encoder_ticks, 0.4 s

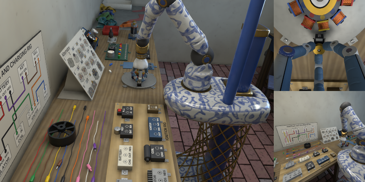R joints -11 33 -46 132 48 33 136, 353 -160 49, 0 1 -100, -87 49 0, 18, tips 0 -17 146, 14 8 146, -15 6 146. Torso joints 583. Base. Camera 412 1113 743, -3 -86 -52, -100 0 5
1922,2427,1528,3552,2594,2420,3601,18,0,-17,146,14,8,146,-15,6,146,583,0,0,2048

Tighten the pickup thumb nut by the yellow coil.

1912,2378,1522,3549,2495,2430,3483,21,0,-20,146,17,9,146,-16,7,146,583,0,0,2048
